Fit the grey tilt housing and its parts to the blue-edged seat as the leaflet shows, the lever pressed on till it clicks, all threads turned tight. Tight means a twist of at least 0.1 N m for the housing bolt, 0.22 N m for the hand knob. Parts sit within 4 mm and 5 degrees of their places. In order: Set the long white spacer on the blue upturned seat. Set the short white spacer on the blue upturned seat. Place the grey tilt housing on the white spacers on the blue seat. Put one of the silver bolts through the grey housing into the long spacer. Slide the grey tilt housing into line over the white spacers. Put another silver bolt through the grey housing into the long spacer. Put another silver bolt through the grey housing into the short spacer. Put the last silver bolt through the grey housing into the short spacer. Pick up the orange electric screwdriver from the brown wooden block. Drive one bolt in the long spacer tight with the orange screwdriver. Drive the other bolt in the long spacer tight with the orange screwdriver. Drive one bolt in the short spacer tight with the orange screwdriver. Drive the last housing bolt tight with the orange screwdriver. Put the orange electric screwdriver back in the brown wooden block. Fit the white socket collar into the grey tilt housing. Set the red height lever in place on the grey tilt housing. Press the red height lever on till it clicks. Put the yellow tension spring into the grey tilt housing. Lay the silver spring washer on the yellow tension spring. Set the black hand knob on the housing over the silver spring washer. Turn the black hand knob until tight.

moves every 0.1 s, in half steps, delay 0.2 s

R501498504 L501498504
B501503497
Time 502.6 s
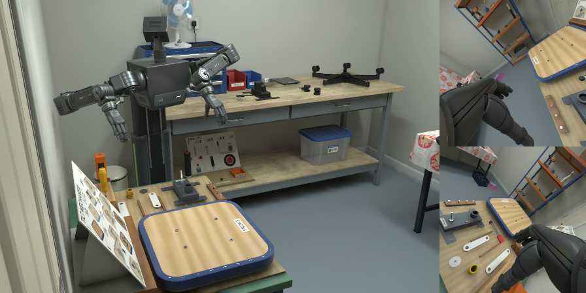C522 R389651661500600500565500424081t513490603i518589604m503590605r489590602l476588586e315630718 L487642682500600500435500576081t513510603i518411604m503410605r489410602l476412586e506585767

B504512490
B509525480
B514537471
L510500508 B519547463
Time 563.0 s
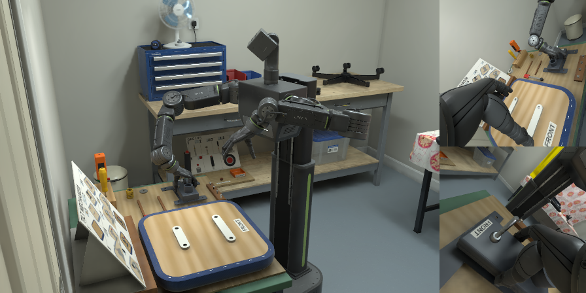C522 R454716666502600496593500536068t513500605i519581605m505581605r492534552l483533547e441632718 L511644585500600500599500485081t513510603i518411604m503410605r489410602l476412586e607613575

R500478500500502500500
R499464496500506500500r500500498l500500498
R497454486500514500500
R494452477500524500500
R490450467500536500500t502552486i499470498m500471494r500501498l500501499e498478499
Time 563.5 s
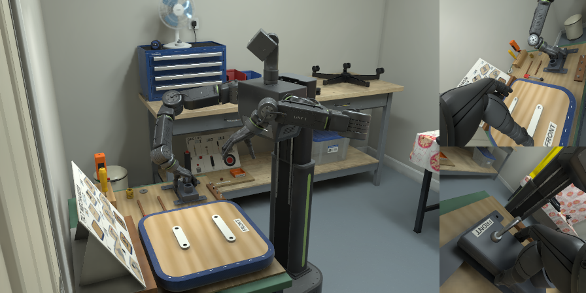C522 R453714666502600496594500534068t514501605i519581605m505581605r492533550l483533545e440630719 L511644585501600500599499485081t513510603i518411604m503410605r489410602l476412586e607613575

R486456458500544500500
R485462454500548500500
R484468452502550500500
R484468452502550500500
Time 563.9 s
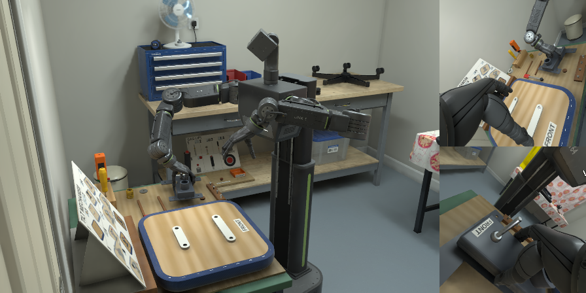C522 R452708660501600496599500515068t513500605i520581605m506581605r492534548l482534544e440627719 L511644585500600500599500485081t513510603i518411604m503410605r489410602l476412586e607614575

R484468452500550500500r499501499l500501499e502492489 Le494498499
R484468452500550500500e502490489 Le496500499
R484470452500550500500
R484470452500550500500e501502496 Le496498499
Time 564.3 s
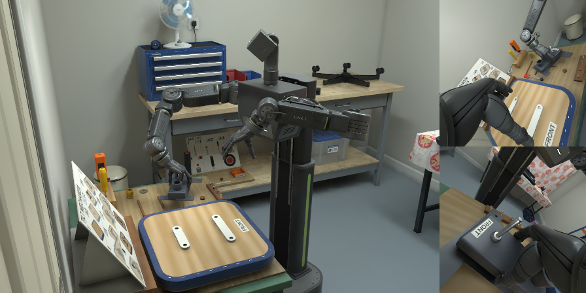C522 R448704652500600498599499487068t512500605i521581605m506581605r492535547l482534543e440626717 L511644585500600500599500485081t513510603i518411604m503410605r489410602l476412586e607614575

R484470452500550500500
R484470452500550500500
R484470452500550500500
R485468454500548500500t505553486r500501500
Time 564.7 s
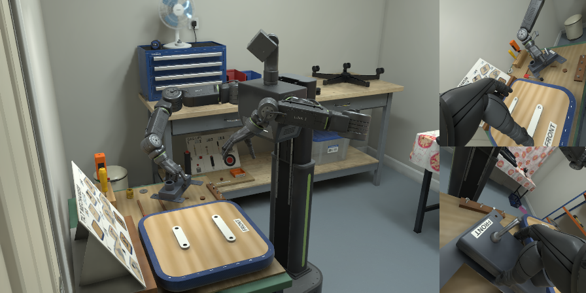C522 R445700644500600499592500460068t512500605i521581605m506581605r491535547l482535543e440626717 L511644585500600500599500485081t513510603i518411604m503410605r489410602l476412586e607614575

R485468456500548500500
R487472462500542500500
R491476471498532500500
R496482483498520500500
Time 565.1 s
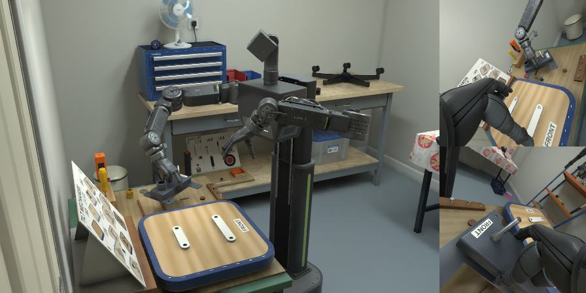C522 R443696636500600500577500436068t513500605i521581605m506581605r491536547l482535543e441624715 L511644585500600500599500485081t513510603i518411604m503410605r489410602l476412586e607614575

Re502492491
hold
hold
hold
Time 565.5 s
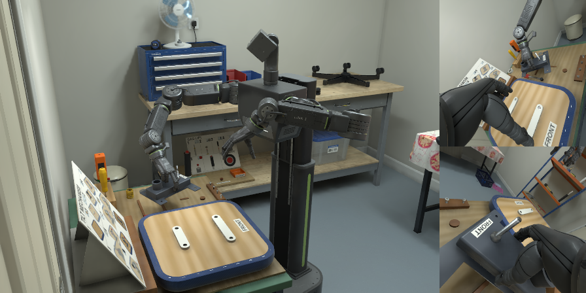C522 R441695633500600500569500428068t513500605i521581605m506581605r491536547l482535543e441623715 L511644585500600500599500485081t513510603i518411604m503410605r489410602l476412586e607614575

R500492502
hold
B500502500
B500510500
B500521500
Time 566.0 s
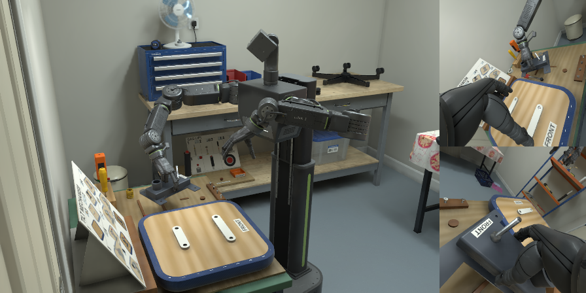C522 R441695633500600499569500428068t513500605i521581605m506581605r491536547l482535543e441623714 L511644584500600500599500485081t513510603i518411604m503410605r489410602l476412586e607614575

B500532500
B500541500
R509490496500500502500 B500550500
B500556500
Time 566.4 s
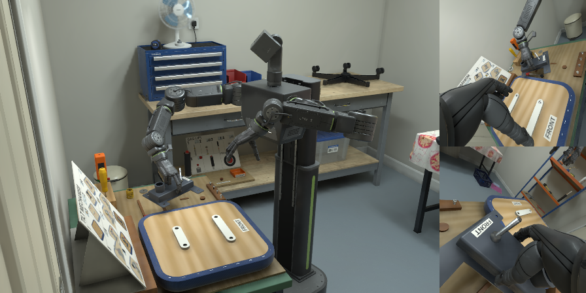C522 R448695623500600499569499428068t513500605i521581605m506581605r491536547l482535543e448623705 L518644575501600500599499485081t513510603i518411604m503410605r489410602l476412586e614614566

B500560500
B500563500
B500564500
B499562500
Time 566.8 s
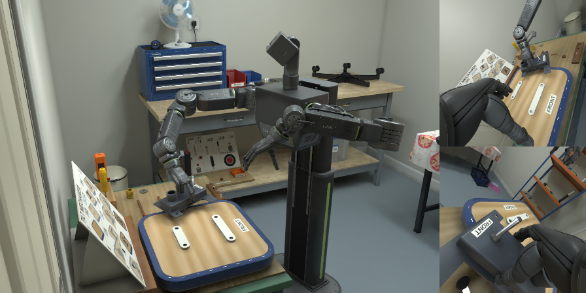C522 R463695603500600500569500428068t513500605i521581605m506581605r491536547l482535543e462623685 L532644555501600500599499485081t513510603i518411604m503410605r489410602l476412586e628614546

B499558500
Rt505553486m498471494 B500553500
B500546500
B500537500
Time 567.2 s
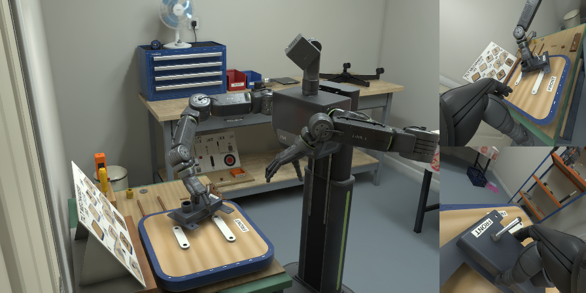C522 R478695583500600500569500428068t513500605i521581605m506581605r491536547l482535543e477623666 L548644535500600500599500485081t513510603i518411604m503410605r489410602l476412586e643614526

B500526500
B500515500
hold
hold
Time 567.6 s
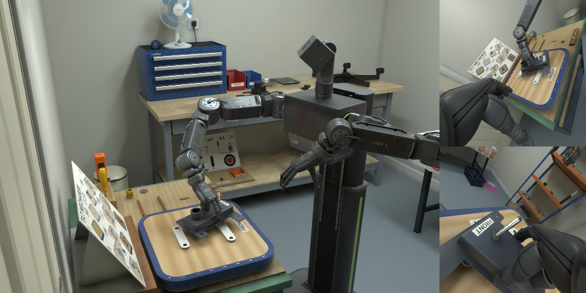C522 R485695573500600500569500428068t515500605i520581605m505580606r491536547l482535543e484623656 L554644525500600500599500485081t513510603i518411604m503410605r489410602l476412586e650613516

hold
hold
hold
Rt502553486
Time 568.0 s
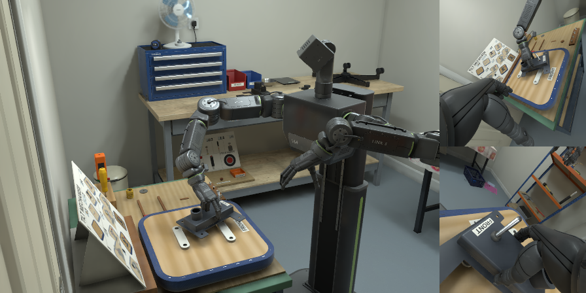C522 R484695574500600499569500428068t515500605i520581605m505580606r491536547l482535543e484623656 L554644526501600500599499485081t513510603i518411604m503410605r489410602l476412586e650614516

hold
hold
R498492500500506500500
R496492493500512500500
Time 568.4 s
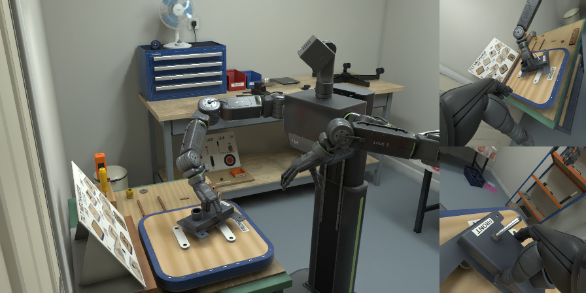C522 R485695574500600500569500428068t515500605i520581605m505580606r491536547l482535543e484623656 L554644526500600500599500485081t513510603i518411604m503410605r489410602l476412586e650614516

R492490483500522500500t501552486
R488490474498532500500
R484490469498540500500
R482492467498544500500
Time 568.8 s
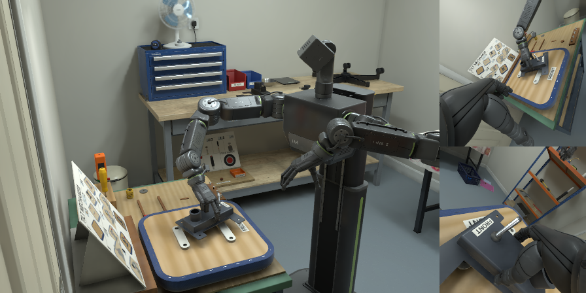C522 R483695571500600500561500421068t513500605i520581605m505580606r491536547l482535543e484623655 L554644526500600500599500485081t513510603i518411604m503410605r489410602l476412586e650614516

R482500469500542500500
R486510475500536500500
R491514482500524500500
R496516491499514502500
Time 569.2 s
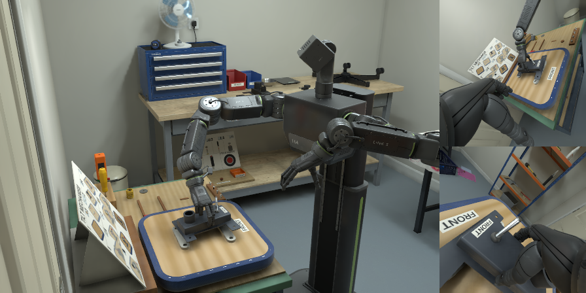C522 R480696566500600500541500409068t513500605i520580605m505580606r491536547l482535543e485622652 L554644526500600500599500485081t513510603i518411604m503410605r489410602l476412586e650614516

R500508498499506502500
hold
hold
hold
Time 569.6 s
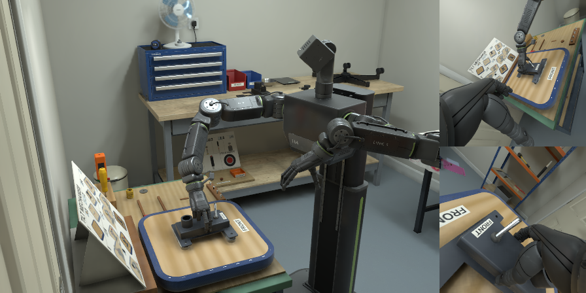C522 R479699564500600500536500407068t513500605i520580605m505580606r491536547l482535543e485623651 L554644526500600500599500485081t513510603i518411604m503410605r489410602l476412586e650614516

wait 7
R503490503
hold
hold
R501490504
hold
hold
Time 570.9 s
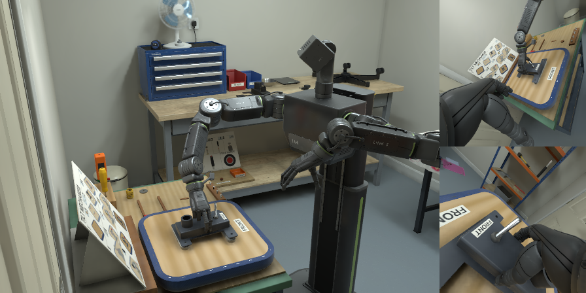C522 R479699565500600500536500407068t513500605i520580605m505580606r491536547l482535543e485623651 L554644526500600500599500485081t513510603i518411604m503410605r489410602l476412586e650614516

R502492501497500505500
R504494499496500507500
R504496499496500507500
R502496500
R500498502
R500500502499500502500
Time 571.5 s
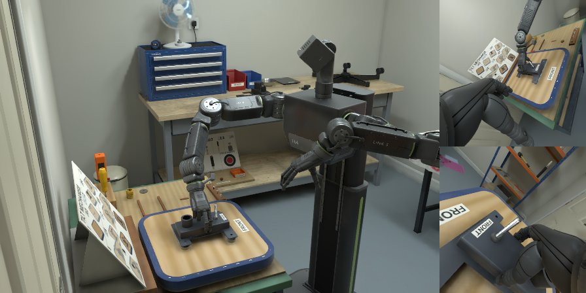C522 R479700564497600498536500407068t513500605i520580605m505580606r491536547l482535543e485623651 L554644526500600500599500485081t513510603i518411604m503410605r489410602l476412586e650614516

R503500503
R503498503
hold
hold
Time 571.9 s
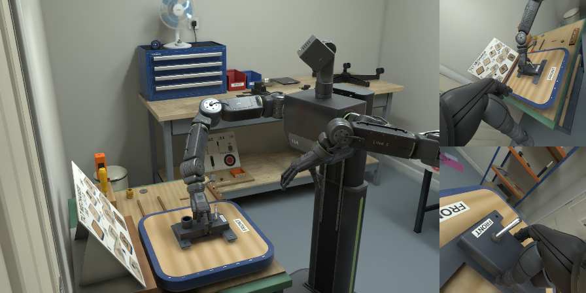C522 R479701564496600498536500407068t513500605i520580605m505580606r491536547l482535543e485623651 L554644526500600500599500485081t513510603i518411604m503410605r489410602l476412586e650614516

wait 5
R502496501t501528498i499485501m500485499
Rt500499500i500500501m500499500
Ri500501500m500501500
Rt500499500i500502500m500502500
Rt500500501i500502500m500502500
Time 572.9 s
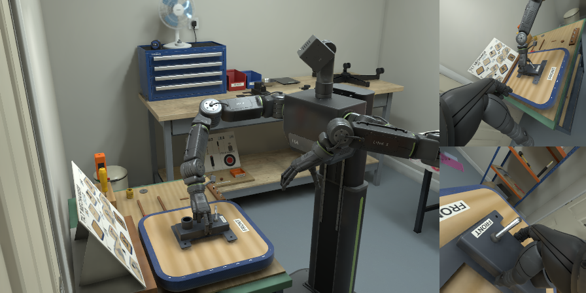C522 R479701564496600498536499407071t513498604i520582605m505581606r491536547l482535543e485624651 L554644526500600500599500485081t513510603i518411604m503410605r489410602l476412586e650614516

Rt500499500i500503500m500503500
Rt500492499i500506499m500507500r500500501l500500502
Rt500492498r500498505l500499503
Rt500494499r500499504l500498505
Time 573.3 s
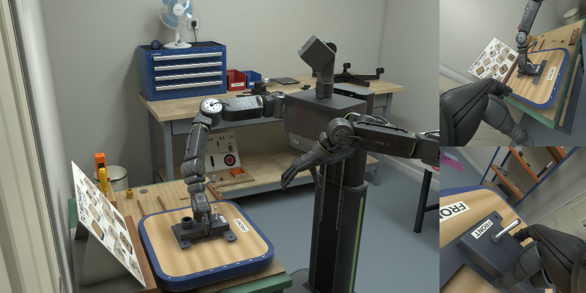C522 R479701564496600498536499407076t512496605i520585605m505584606r491536547l482535543e485624651 L554644526500600500599500485081t513510603i518411604m503410605r489410602l476412586e650614516

hold
Rr500500502l500500502
Rl501500501
Rr500500502l501500501
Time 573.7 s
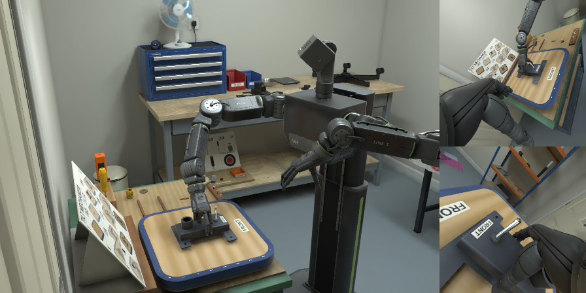C522 R479701564496600498536500407081t512489603i520589604m505589606r492535552l482533548e485624650 L554644526500600500599500485081t513510603i518411604m503410605r489410602l476412586e650614516

hold
Rr500500502l500500502
hold
R500494502
R500486502r500499501
R500470502
R500450502
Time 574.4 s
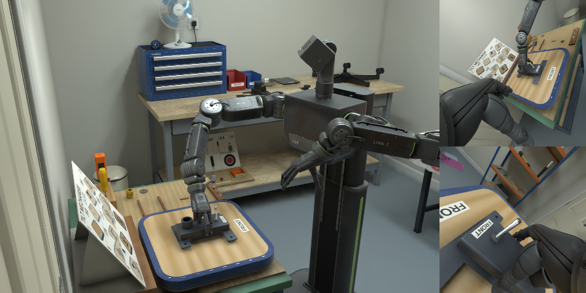C522 R479700564496600498536500407081t512489603i520589604m505589606r492534555l482533550e485623651 L554644526500600500599500485081t513510603i518411604m503410605r489410602l476412586e650614516

R500436502
R502428501
R503434503
R503446503
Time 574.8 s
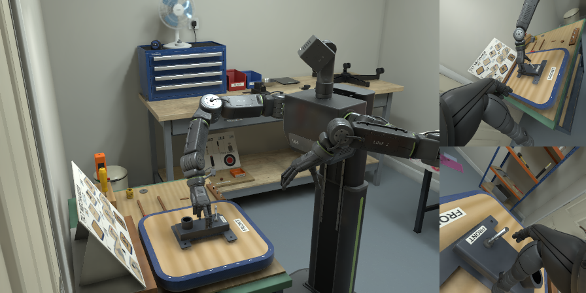C522 R479692564495600498536500407081t512489603i520589604m505589606r492534555l482533550e485618652 L554644526500600500599500485081t513510603i518411604m503410605r489410602l476412586e650614516

R501464504
hold
hold
R500496502
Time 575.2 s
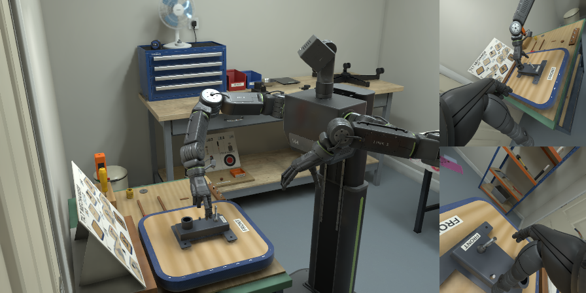C522 R479685564496600498536500407081t512489603i520589604m505589606r492534555l482533550e485614654 L554644526500600500599500485081t513510603i518411604m503410605r489410602l476412586e650614516

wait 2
R500486502t500503501i500497501m500497500
R501470506t500508501i500492501m500492499
R505454519t500512501i500489501m500489500e500468518
R507446539t500512501i500488500m500489500
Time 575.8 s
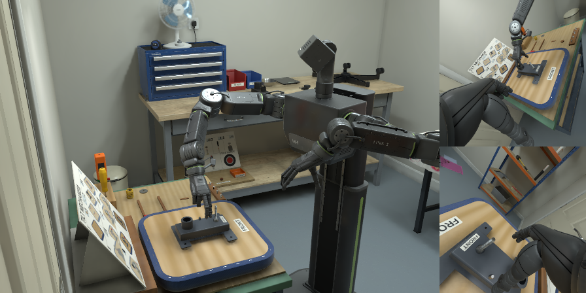C522 R479684564496600498536500407081t512490603i520588605m505588606r492534555l482533550e485613654 L554644526500600500599500485081t513510603i518411604m503410605r489410602l476412586e650614516

R513454571500500498500t500512500i500489500m500488500
R518470599501500498500t500512500i500489500m500488500
R521488620t500511500i500488500m500488500e495476608
R523498630501500498500t500512500i500489500m500488500e499494622
